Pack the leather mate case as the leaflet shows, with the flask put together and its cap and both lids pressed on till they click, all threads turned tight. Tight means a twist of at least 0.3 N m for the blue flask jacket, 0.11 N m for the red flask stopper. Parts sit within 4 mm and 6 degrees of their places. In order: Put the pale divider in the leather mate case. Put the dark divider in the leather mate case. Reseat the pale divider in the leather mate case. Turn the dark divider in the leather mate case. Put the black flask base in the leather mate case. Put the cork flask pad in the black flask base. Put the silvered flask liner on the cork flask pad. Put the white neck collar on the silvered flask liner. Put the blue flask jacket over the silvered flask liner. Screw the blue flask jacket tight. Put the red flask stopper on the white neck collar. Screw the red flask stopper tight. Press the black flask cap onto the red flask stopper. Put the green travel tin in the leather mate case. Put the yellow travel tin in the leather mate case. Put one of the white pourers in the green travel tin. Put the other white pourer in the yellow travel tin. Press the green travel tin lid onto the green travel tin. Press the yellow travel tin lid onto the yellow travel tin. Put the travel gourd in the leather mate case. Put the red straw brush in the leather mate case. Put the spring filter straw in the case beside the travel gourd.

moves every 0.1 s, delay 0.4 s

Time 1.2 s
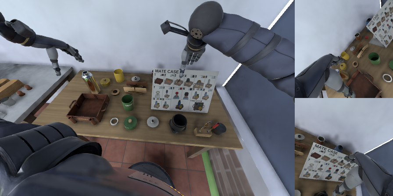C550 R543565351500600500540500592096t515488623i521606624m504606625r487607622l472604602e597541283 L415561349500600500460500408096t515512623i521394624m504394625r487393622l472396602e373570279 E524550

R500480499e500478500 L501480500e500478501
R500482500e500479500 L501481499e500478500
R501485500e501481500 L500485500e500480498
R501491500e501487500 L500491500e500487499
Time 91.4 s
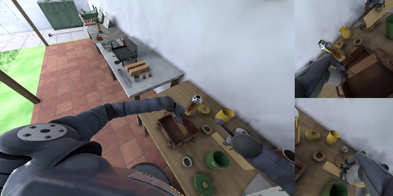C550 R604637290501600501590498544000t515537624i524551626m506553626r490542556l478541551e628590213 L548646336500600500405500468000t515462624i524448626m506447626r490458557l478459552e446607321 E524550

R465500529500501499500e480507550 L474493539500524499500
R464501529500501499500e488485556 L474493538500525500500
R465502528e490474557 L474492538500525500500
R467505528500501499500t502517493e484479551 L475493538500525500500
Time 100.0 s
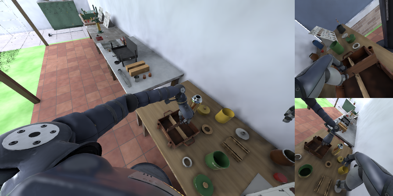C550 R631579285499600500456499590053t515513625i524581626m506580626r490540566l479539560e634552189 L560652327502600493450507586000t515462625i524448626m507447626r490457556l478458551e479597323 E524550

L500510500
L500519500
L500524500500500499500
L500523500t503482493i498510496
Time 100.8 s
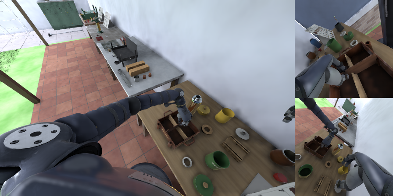C550 R631579285499600500456499590053t515513625i524581626m506580626r490540566l479539560e634552189 L560662327502600493450507586000t515462625i524448626m507447626r490457556l478458551e482599320 E524550

hold
hold
Lt501491497i498505498m499504498
Lt500501500i500501500m500501500
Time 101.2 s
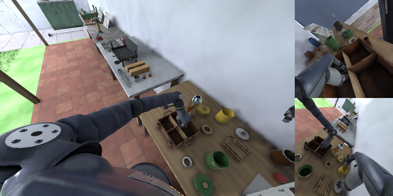C550 R631579285500600500456499590053t515513625i524581626m506580626r490540566l479539560e634552189 L560667327503600493450508586000t516462624i525447626m507447626r490457556l478458551e484600318 E524550

Lt500501500i500499500m500499500
Lt500502500i500497500m500497500
Lt500503500i500496500m500496500
Lt500507500i501486501m500492500r500501502l500501501
Lt500509500i500485498m500492500r500504504l501503503
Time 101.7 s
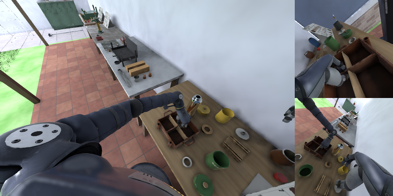C550 R631579285499600500456499590053t515513625i524581626m506580626r490540566l479539560e634552189 L560667327503600493450507586003t515464625i525447627m507446626r490457556l478458551e484600318 E524550

Lt500504500i499491499r500501505l501502505
Li499498499r500501503l501501503
Lr500499504l500500502
Ll500500502
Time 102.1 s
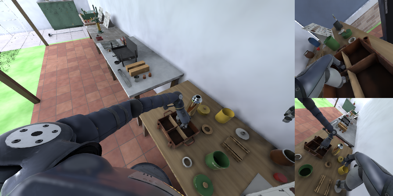C550 R631579285499600500456499590053t515513625i524581626m506580626r490540566l479539560e634552189 L560667327502600493450507586014t515469625i525440628m507439626r490458557l478459552e484600318 E524550

Lt500499500r500499503
Lr500500502l501500502
hold
Lr500501501l500500502
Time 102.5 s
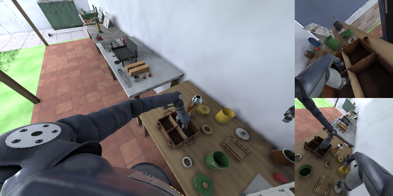C550 R631579285499600500456499590053t515513625i524581626m506580626r490540566l479539560e634552189 L560667327502600493450507586021t515471625i524435626m507435626r490459562l478461556e484600318 E524550

Lr500501501 E491503
Ll500500501 E467512
E436523
E411531
E404533
E420528
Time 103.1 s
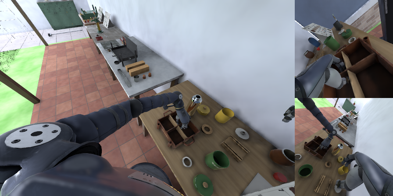C550 R630578287499600500454499589053t515513625i524581626m506580626r490540566l479539560e635552192 L558667328502600493449507585020t515471625i524435626m507435626r490460565l478461559e482600318 E523550

hold
hold
hold
hold
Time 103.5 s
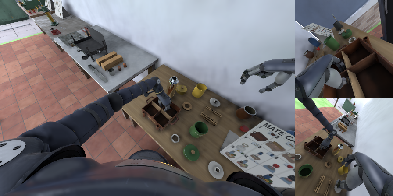C557 R602576331499600500426499567053t515513625i524581626m506580626r490540566l479539560e640549243 L520665344505600494422507562020t515471625i524435626m507435626r490460566l478461559e453598307 E502558

hold
hold
hold
hold
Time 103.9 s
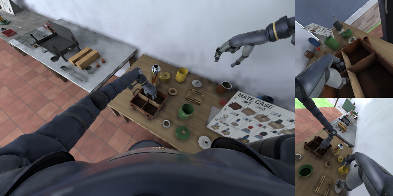C560 R590576343499600500419499558053t515513625i524581626m506580626r490540566l479539560e638549260 L507664346505600495415507552020t515471625i524435626m507435626r490460566l478461559e445597302 E495560

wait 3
Re499504504
Re499507504 Le499500501
hold
hold
R500500500500500499500e499507504 Le499499501
Re498508505 L500501500
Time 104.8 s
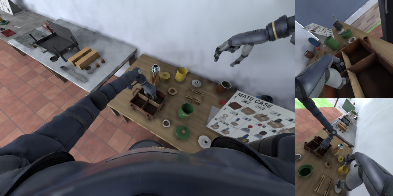C560 R590575343499600500418499558053t515513625i524581626m506580626r490540566l479539560e638549260 L507664346505600495415507552020t515471625i524435626m507435626r490460566l478461559e445597302 E495560

Re498508503
Re498509504
Re498512505 Le498500500
Re497514506
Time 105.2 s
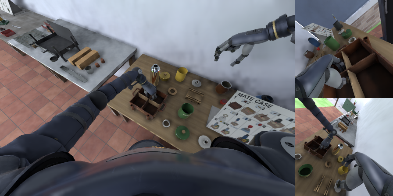C560 R590575343500600500418500558053t515513625i524581626m506580626r490540566l479539560e638551261 L507664346505600495415507552020t515471625i524435626m507435626r490460566l478461559e444597302 E495560

Re496517508
Re495520509
Re493526511
Re490528515
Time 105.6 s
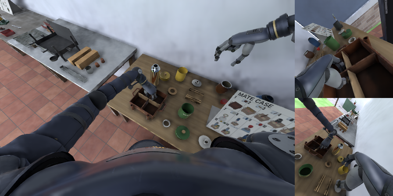C560 R590575343500600500418500558053t515513625i524581626m506580626r490540566l479539560e637555262 L507663346505600495415507552020t515471625i524435626m507435626r490460566l478461559e444597302 E495560

R500502498t500497500i500503500m500504500e490526513 L500499500t500503500i500497500m500497500
R504509489500503500500t500488500i500512500m500512500e498516492 L500488500t500512500i500489500m500489500
R507516479500505500500t500480500i500519500m500520500e504512474 L499476500t500516500i500485500m500484500
R510519471500507500500t500481498i500520498m500521499e501520469 L493469498500497500500
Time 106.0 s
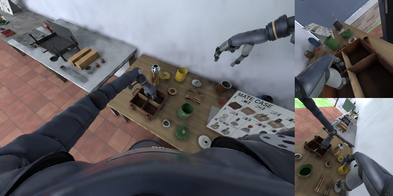C560 R590575343500600500418500558053t515513625i524581626m506580626r490540566l479539560e635564266 L507664346505600495415507552020t515471625i524435626m507435626r490460566l478461559e444597302 E495560

R511521468500508500500t500487498e493535471 L486470497500495501500
R512524466500509500500 L478471497500493501500
R514528462499510500500e482543464 L468470495500489501500
R516531457499511499500e482535453 L458469493500486501500
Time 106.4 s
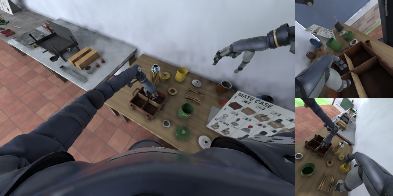C560 R593581335499600500423499563092t515494624i524601626m506601626r490540566l479539560e633577260 L506655346505600495414507551049t515485625i524421626m507420626r490460566l478461559e438596302 E495560

R516531454499511499500e482525444 L454469491499485501500
R517531454500511500500e476522443 L454470490499484501500
R517531456500511500500e473516441 L455471491500484501500
R517532457499511500500e469512442 L455471493500485501500
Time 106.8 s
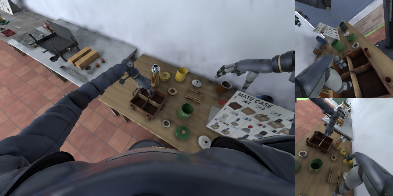C560 R598591320499600500432499573096t515488623i524606624m506606625r490540566l479539560e628592248 L495643344504600496408505539053t515487625i524420626m507419626r490460566l478461559e424595300 E495560

R517532457499511499500 L455470493499485501500
R516532456500511499500 L454470492499484501500
R516531456500511500500 L454471492500484501500
R517531456499511500500 L454471492500485501500
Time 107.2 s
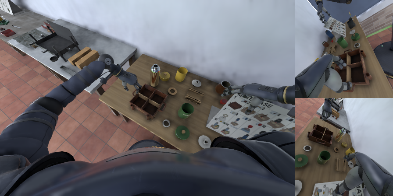C560 R606604301499600500446499584096t515488623i524606624m506606625r490540566l479539560e617603223 L475629340504600497401504516053t515487625i524420626m507419626r490460566l478461559e401591291 E495560

R517532456499512500500 L455471492500485501500
R517532456500512500500 L455471492500484501500
R517532456500511500500 L455470492500484501500e475473469
R517532457499511500500 L454470493500484501500e478471469
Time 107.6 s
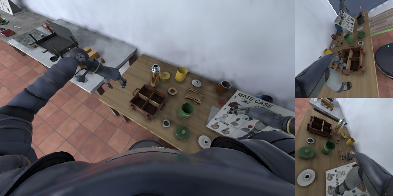C560 R615619279500600500463500593096t515488623i524606624m506606625r490540566l479539560e592609198 L452613336503600498401503489053t515487625i524420626m507419626r490460566l478461559e381582275 E495560

R517532457499511500500 L454470493500484501500
R517529460500511499500 L455471492500485501500
R513524467500509499500 L455471492500485501500
R509517477499506500500 L454471492500484501500
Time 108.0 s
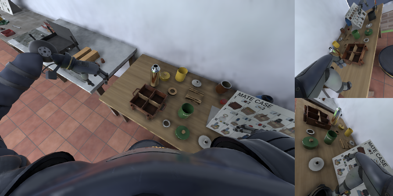C560 R621632262499600500478499598096t515488623i524606624m506606625r490540566l479539560e577609190 L434602333502600499405501468053t515487625i524420626m507419626r490460566l478461559e372574265 E495560

R504509489e498495494 L455471492500484501500
R501503498 L458473493500486501500
L466478495500489500500
L477485496500492500500
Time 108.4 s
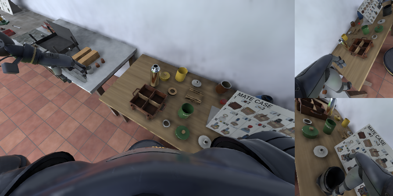C560 R628644245499600500494500600096t515488623i524606624m506606625r490540566l479539560e564608186 L411586329501600500417501444053t515487625i524420626m507419626r490460566l478461559e364560247 E495560

L489494498
L497499500500499501500
hold
hold
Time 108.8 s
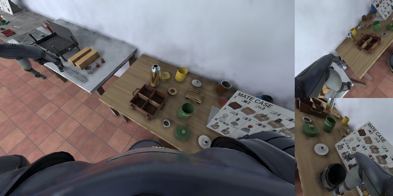C560 R628644244499600500494500600096t515488623i524606624m506606625r490540566l479539560e565607185 L397577327501600501428501431053t515487625i524420626m507419626r490460566l478461559e363554239 E495560

hold
R500509500501500499500e499496496
R501519500e499492493
R501524499e501491493
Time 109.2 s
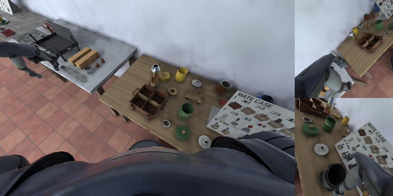C560 R628644244499600500494500600096t515488623i524606624m506606625r490540566l479539560e564607184 L396575327500600501429500429053t515487625i524420626m507419626r490460566l478461559e362553238 E495560

R500525499e502493494
R500522500e501498497
R500515500
R500508500
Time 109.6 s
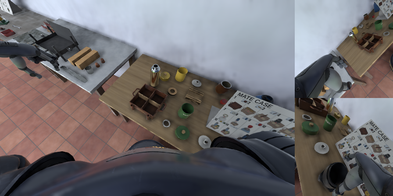C560 R628649244500600500494500600096t515488623i524606624m506606625r490540566l479539560e564606183 L396576327500600501429500429053t515487625i524420626m507419626r490460566l478461559e363553238 E495560

hold
hold
Rt500504501i500493501m500495500
Ri500491501m500494500
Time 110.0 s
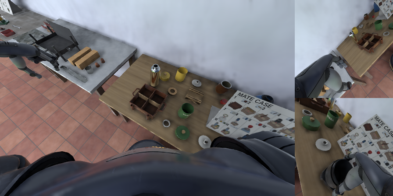C560 R628656244500600500494500600096t515488623i524606624m506606625r490540566l479539560e565604182 L396575327500600501429500429053t515487625i524420626m507419626r490460566l478461559e362553238 E495560

Rt500506501i500492501m500494500
Rt500507500i500494500m500494500
Rt500506500i500494500m500494500
Rt500499500i500499500m500494500
Rt500499501m500494501
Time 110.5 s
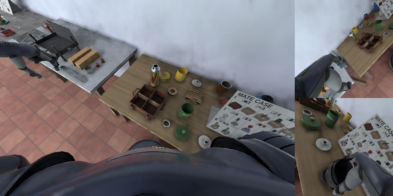C560 R628657244500600500494500600095t515491624i524599625m506602625r490540566l479539560e564604182 L396575327500600501429500429053t515487625i524420626m507419626r490460566l478461559e362553238 E495560

Rt500512502i499495501m500498501
Rt501526502i499489501m500494500r500500497l500500498
Rt501535500i499484501m500488499
Rt501534499i499481501m500484499r500500497l501500497
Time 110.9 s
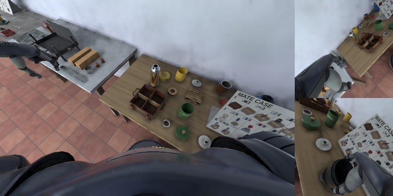C560 R628657244500600500494500600088t515492624i524596625m506595625r490540566l479539560e564604182 L396575327500600501429500429053t515487625i524420626m507419626r490460566l478461559e362553238 E495560

Rt501532499r500500497
Ri498480501r500500497l501501497
Rr500500497
hold
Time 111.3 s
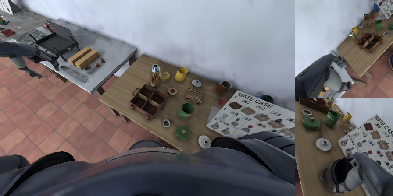C560 R628657244500600500494500600084t515497625i524596625m506596625r490540564l479539558e564604182 L396575327500600501429500429053t515487625i524420626m507419626r490460566l478461559e362553238 E495560

R500499500r500501497l500500498
R500487501
R499473502500499500500
R494461507500496500500r499501498l500501499
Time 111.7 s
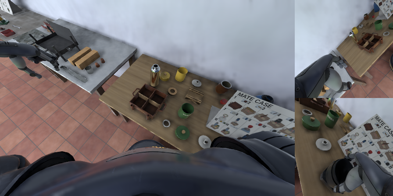C560 R628657244500600501494500600083t515497624i524595625m506595625r490540560l479540555e564604182 L396575327500600501429500429053t515487625i524420626m507419626r490460566l478461559e362553238 E495560

R489455515500493500500
R483458524500490500500e517492498
R476466532500487500500r500502499l500501499e517507510
R473474538500484500500e522512515
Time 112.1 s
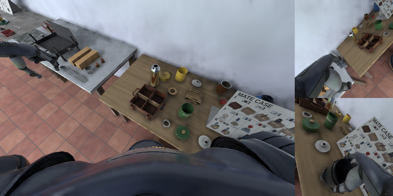C560 R628651244500600500493500600083t515497624i524595625m506595626r490541558l479540553e565602180 L396575327500600501429500429053t515487625i524420626m507419626r490460566l478461559e362553238 E495560

R470482541500482501500e530508515
R469488542500481501500e534506517
R468493543501481500500
R468495544501481500500
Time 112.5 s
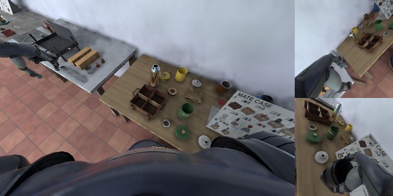C560 R619631256501600500476500597083t515497624i524595625m506595626r490543556l478541551e574602182 L396576327500600501429500429053t515487625i524420626m507419626r490460566l478461559e362553238 E495560

R467495544500482501500
R467495543500482501500
R466495542501483500500e542500541
R464495541501485500500e541497545
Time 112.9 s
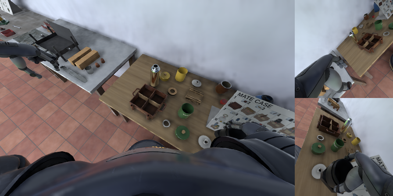C560 R605626275501600500449500586083t515497624i524595625m506595626r490543556l478542551e590605191 L396576327500600501429500429053t515487625i524420626m507419626r490460566l478461559e362553238 E495560

R463495540501486501500e536497551
R462495539501486501500e530497556
R461495539501487501500e524496560
R460495538501489501500e518495561
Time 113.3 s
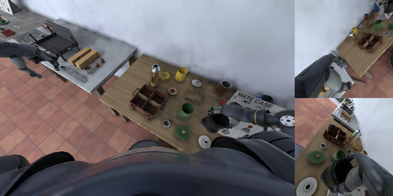C560 R590624294501600500428500569083t515497624i524595625m506595626r490543556l478542551e608605210 L396575327500600501429500429053t515487625i524420626m507419626r490460566l478461559e362553238 E495560

R459494536501491501500e510496562
R458494535501492501500e501500562
R457494534501493501500e490505561
R455495533501494501500e479509559
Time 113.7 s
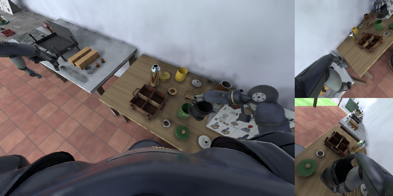C560 R575622309500600500416500555083t515497624i524595625m506595626r490543556l478542551e618604229 L396575327500600501429500429053t515487625i524420626m507419626r490460566l478461559e362553238 E495560

R453495532501495501500e470511556
R452494531501496501500e465510552
R452494530501497501500e462507548
R452494529501498501500e461505544
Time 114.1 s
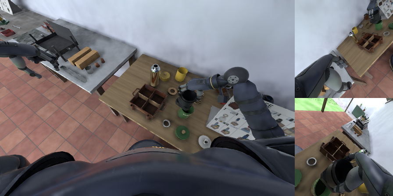C560 R555619326501600500409500542083t515497624i524595625m506595626r490543556l478542551e616604262 L396575327499600501429500429053t515487625i524420626m507419626r490460566l478461559e362553238 E495560

R453496528501498501500e460502540
R453499528501498501500
R453504527500498501500
R455514526500498501500
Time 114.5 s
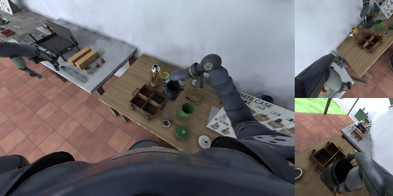C560 R534617339500600500407500537083t515497624i524595625m506595626r490543556l478542551e600608283 L396576327500600501429500429053t515487625i524420626m507419626r490460566l478461559e362553238 E495560

R459524524501498500500
R469536518
R479543513501499501500
R489541506
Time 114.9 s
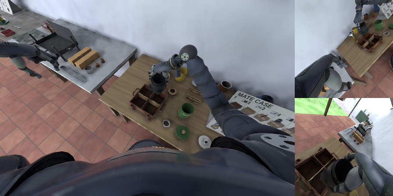C560 R516616350500600500406500534083t515497624i524595625m506595626r490543556l478542551e587607294 L396575327500600501429500429053t515487625i524420626m507419626r490460566l478461559e362553238 E495560

R496531502
R500518500
hold
hold
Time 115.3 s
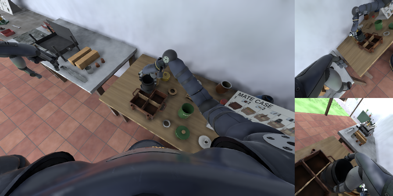C560 R502631358500600500405500532083t515497624i524595625m506595626r490543556l478542551e575609298 L396576327500600501429500429053t515487625i524420626m507419626r490460566l478461559e363553238 E495560

hold
R501505499501501501500
R501508499
R500509499
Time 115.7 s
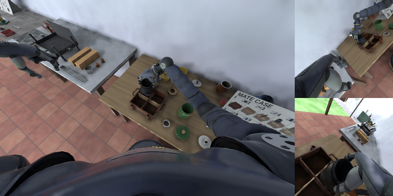C560 R501639359500600501405499532083t515497624i524595625m506595626r490543556l478542551e574611296 L396575327500600501429500429053t515487625i524420626m507419626r490460566l478461559e362553238 E495560

R500507500
R500505499
hold
R500501500
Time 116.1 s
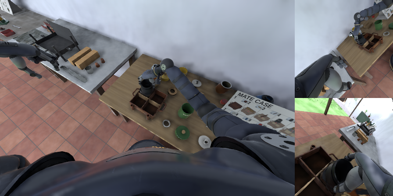C560 R501641359499600502406498533083t515497624i524595625m506595626r490543556l478542551e574613294 L396575327500600501429500429053t515487625i524420626m507419626r490460566l478461559e362553238 E495560

hold
R500502500
R500510500
R500519500
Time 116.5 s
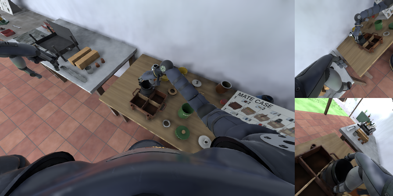C560 R501643359499600502406498533083t515497624i524595625m506595626r490543556l478542551e574613294 L396575327500600501429500429053t515487625i524420626m507419626r490460566l478461559e362553238 E495560

R500523499
R500523500
R500519500
R500514500
R500507499
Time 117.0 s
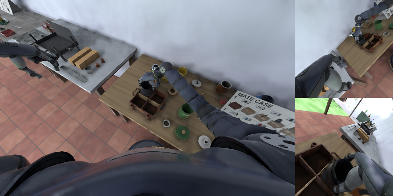C560 R501647359499600501406498533083t515497624i524595625m506595626r490543556l478542551e574614293 L396575327500600501429500429053t515487625i524420626m507419626r490460566l478461559e362553238 E495560

hold
hold
hold
Rt501516501i499490501m500492500
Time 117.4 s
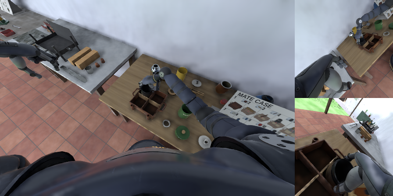C560 R501655359499600501406498533083t515497624i524595625m506595626r490543556l478542551e573615291 L396575327500600501429500429053t515487625i524420626m507419626r490460566l478461559e362553238 E495560

Rt500501500i500500501m500499500
Rt500499500i500502500m500502500
Rt500498500i500503500m500503500
Rt500497500i500503499m500504500
Rt500494499i500504500m500507500r500499502l500499501
Rt500494499i499505500m500507500r500496504l501497503
Rr500499505l501498505
Rt500499500i500503499r500499503
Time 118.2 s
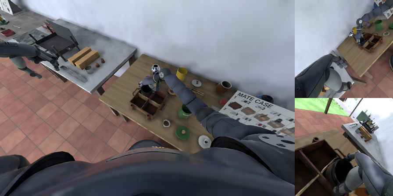C560 R501655359499600502406498533089t515494624i524598625m506598626r490543556l478542551e573616291 L396575327500600501429500429053t515487625i524420626m507419626r490460566l478461559e362553238 E495560

Ri500502499r500500502l500500502
Rr500500502l500500502
Rr500500502
Rr500500502l501500502
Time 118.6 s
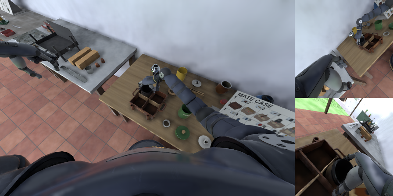C560 R501655359499600502406498533096t515487623i524604625m506606626r490541560l479539555e573615291 L396575327500600501429500429053t515487625i524420626m507419626r490460566l478461559e362553238 E495560

Rr500500502
Rr500500502l500500502
R500495500r500500502
R500482500l500500501
R506472501t500505501i500491501m500496499
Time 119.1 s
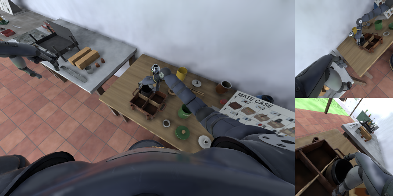C560 R501655359499600502406498533096t515488623i524606624m506606626r490541563l479539558e573615291 L396575327500600501429500429053t515487625i524420626m507419626r490460566l478461559e362553238 E495560

R516470502
R529476505t500505501m500495500
R542486507m500499501
R551494508t500507502i500497501m500496501l500500499
